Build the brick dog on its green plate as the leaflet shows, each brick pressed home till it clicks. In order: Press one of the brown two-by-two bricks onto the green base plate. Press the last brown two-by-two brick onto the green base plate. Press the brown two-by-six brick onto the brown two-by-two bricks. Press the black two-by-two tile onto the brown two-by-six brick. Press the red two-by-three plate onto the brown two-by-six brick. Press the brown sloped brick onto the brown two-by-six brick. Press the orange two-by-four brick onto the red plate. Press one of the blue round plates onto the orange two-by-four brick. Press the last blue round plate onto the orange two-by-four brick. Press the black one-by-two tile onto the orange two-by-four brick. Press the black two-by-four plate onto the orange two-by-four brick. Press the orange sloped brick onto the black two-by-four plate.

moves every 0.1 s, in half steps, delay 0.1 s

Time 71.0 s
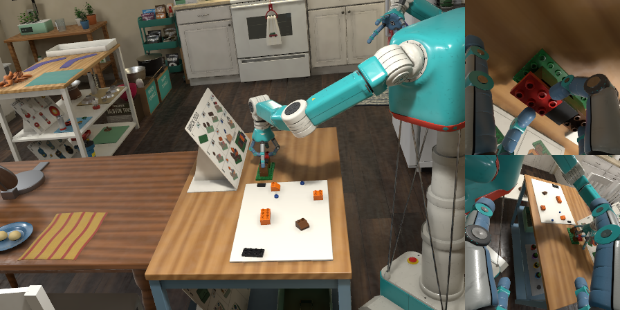C527 R628622705450548428429526566126t500427623i572500623m500572623r428500623e714636753 L502714670499600499599501483026t500519611i583500619m500480611r421500621e532650605

L502520498496500500500t500490494m500517488
L502516498496500500500
L500514498494500500500
L502514498494500502500
L502514498494500502500
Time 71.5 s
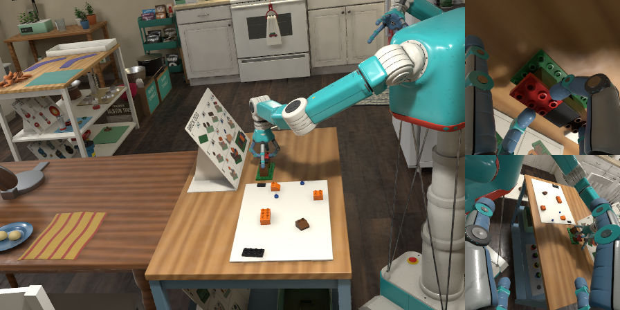C527 R629622705450548428429526566126t500427623i572500623m500572623r428500623e714636753 L502716670498600494599501483027t500520610i583500619m500480610r421500621e532650608

L502512498494500500500
L500514498
hold
hold
hold
L500500500t500495498i501500499m500509496
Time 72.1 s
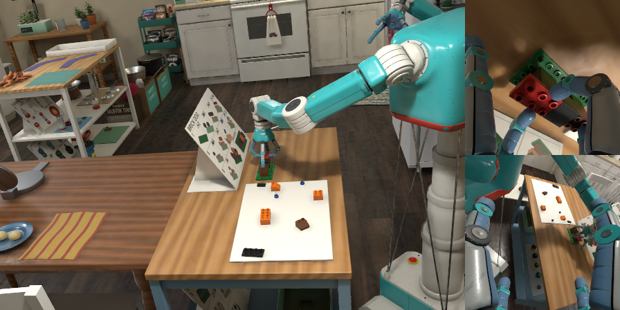C527 R629622705450548428429526566126t500427623i572500623m500572623r428500623e714636753 L502716670498600491599501483027t500520610i583500619m500479610r421500621e532650610

L502500498t500499500i501500500m500501500r501500500
Lt500502500m500499500r499500500
Lt500503500i501500499m500497500r499500500
Lt500505501m500496500
L500494498t500508501i504500497m500491501r496500497
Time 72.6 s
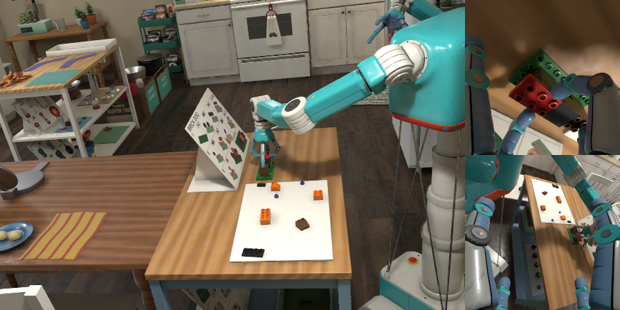C527 R628622705450548428429526566126t500427623i572500623m500572623r428500623e714636753 L502716670498600491599501483031t500522610i582500619m500478610r420500621e532650610

L500464498t500508502i509500494m500491502r493500495
L500438498t500507502i511500492m500493502r487500491
L500452500i509500493
L500480500m500498501r490500493
L502496500
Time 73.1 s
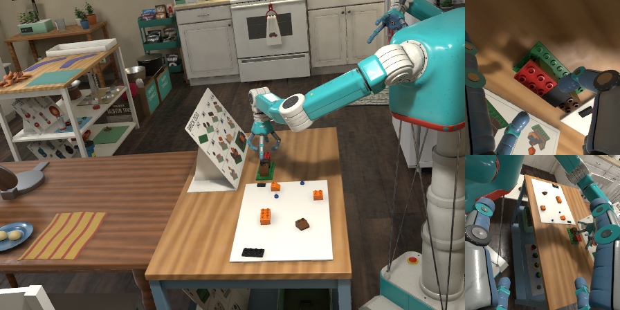C527 R628622705450548428429526566126t500427623i572500623m500572623r428500623e714636753 L502708670498600491599501483049t500531612i592500613m500469612r409500613e530647608

Li505500495r497500497
Li503500497r498500498
Lt500505504m500495504
Lt500515509i503500497m500482510
Lt500529511i502500498m500472511r497500497
Lt500534506i502500498m500468507r497500497
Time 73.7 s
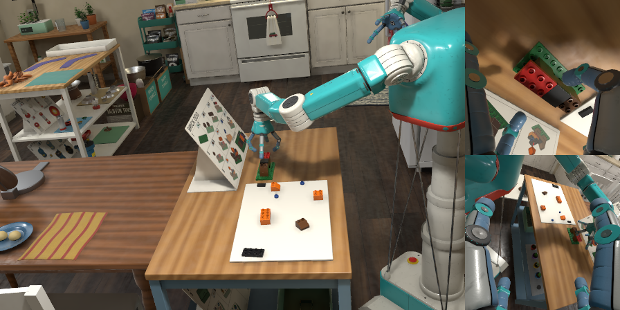C527 R628622705450548428429526566126t500427623i572500623m500572623r428500623e714636753 L502708670498600490599501483070t500541619i591500613m500458619r406500610e530647608

Lt500525502
Lt500514499m500485499
Li504500497
hold
L500492498502500502500t500496500i506500495m500504500r498500498
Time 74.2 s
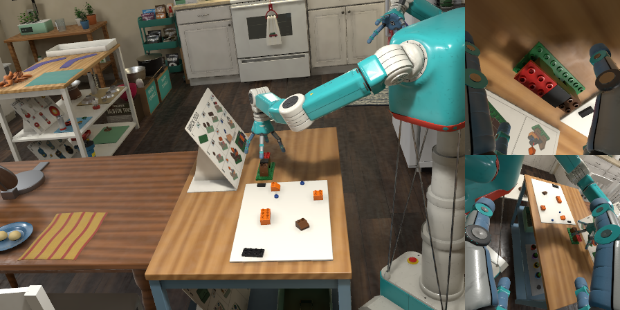C527 R628622705450548428429526566126t500427623i572500623m500572623r428500623e714636753 L502708670498600490599501483126t500572623i591500613m500428623r406500610e530647608

L500464498507498509500t500487500i505500496m500512500
L502432496513494515500m500512500
L505414492520492522500t500490499m500511499e486480443
L507410489526492524500t500494500m500511500e489478433
L510410481528490524500t500495500m500511500e492474427
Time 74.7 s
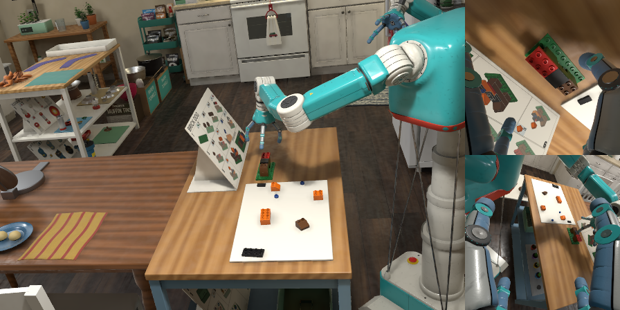C527 R628622705450548428429526566126t500427623i572500623m500572623r428500623e714636753 L502693669485599502598515488103t500558623i595500610m500442623r406500611e528643600

L512414471526490524500t500495500m500512500e496470423
L520416453526490526500t500494500m500512500e501466412
L525420436524490524500t500493500m500512500e508458400
L534438418517490513500t500492500m500512500
L539458409506488500500t500492500m500512500
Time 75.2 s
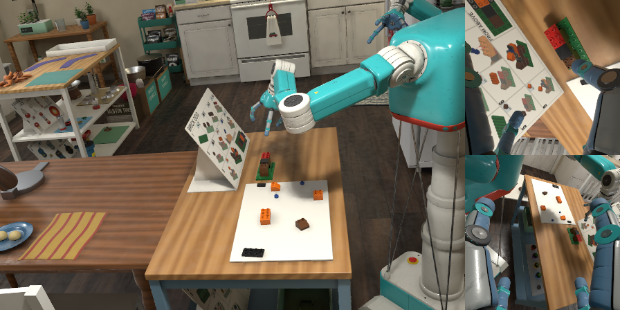C527 R628622705450548427429526566126t500427623i572500623m500572623r428500623e714637753 L506671658462590522592538504078t500549623i595500610m500459623r406500611e528634577

L539476407495488486500t500492500m500511500
L535488406486488473500t500490500m500505500e525442432
L531496406482488469500t500488500m500504500e526452446
Re498502502 L529500406481488466500t500488500e528464446
L528500400483488467500t500496499i501500499m500509498r498500498e534494447
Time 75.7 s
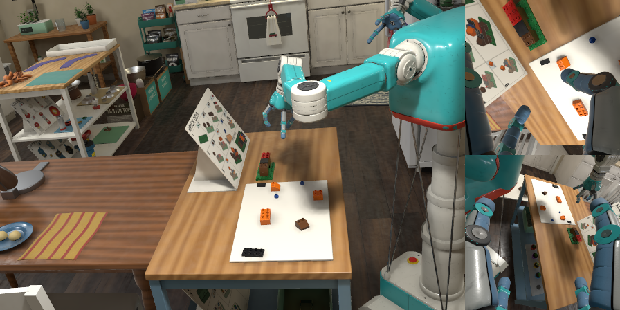C527 R628622705450548427429526566126t500427623i572500623m500572623r428500623e714636753 L517667632477597511597522512052t500535623i595500610m500470623r406500611e534618556

L524496394486488469500t500497500m500501500r497500498
L523498389490488473500t500495498m500507498
L519500387493486481500t500497500i502500498m500497500r497500497
L515500385495486492500e576526428
L511500385496486498500t500501501m500496501r499500499e584516430
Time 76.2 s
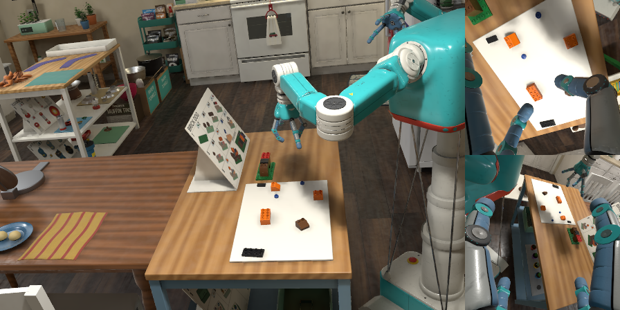C527 R628622705450548428429526566126t500427623i572500623m500572623r428500623e714637753 L523667603499600501598501522040t500528622i595500610m500474622r404500609e548625539

L509502384496486504500e591524435
L507508386496486506500
L504522392495488508500
L506538398495488512500
L507560414495486516500e592546477
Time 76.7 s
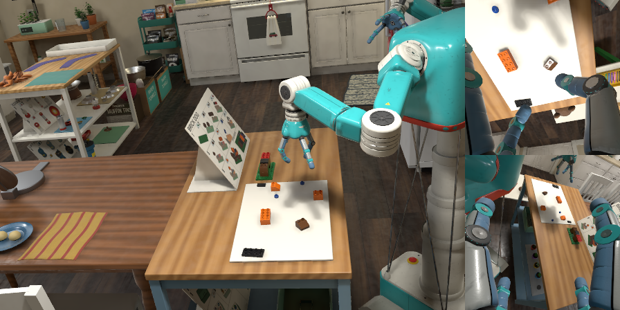C527 R628622705450548428429526566126t500427623i572500623m500572623r428500623e714636753 L525670573494600498594507533044t500529623i595500610m500471623r403500608e572631522

L505580432495486518500e585554491
L503594456497488516500e568548499
L502596476497490514500e550544506
L503582492499492508500e531540510
L500564498502494504500e519532512
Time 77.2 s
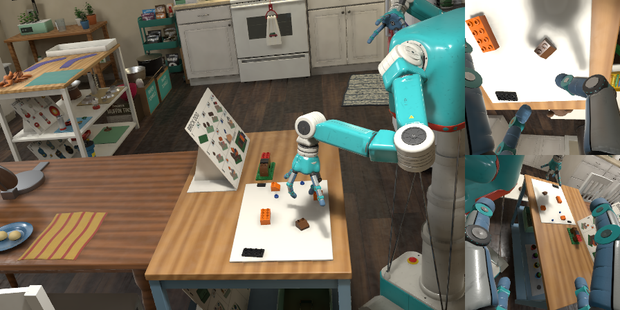C527 R629622705450548428429526566126t500427623i572500623m500572623r428500623e714636753 L525693560481598493588520543044t500529623i595500610m500471623r403500608e592643520

L500536500500496502500
hold
hold
hold
hold
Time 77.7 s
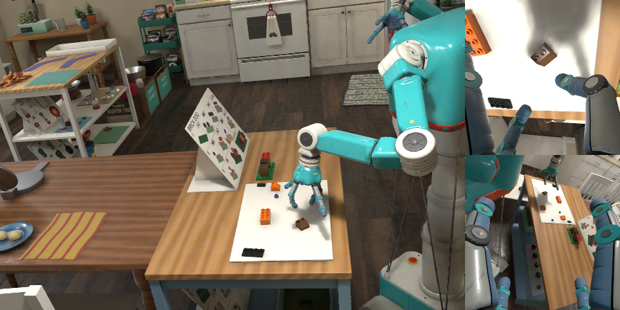C527 R629622705450548428429526566126t500427623i572500623m500572623r428500623e714636753 L525700560480598493586521545044t500529623i595500610m500471623r403500608e595647521

hold
hold
L500498500
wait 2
L493526511499498486500
L486556523496498472500
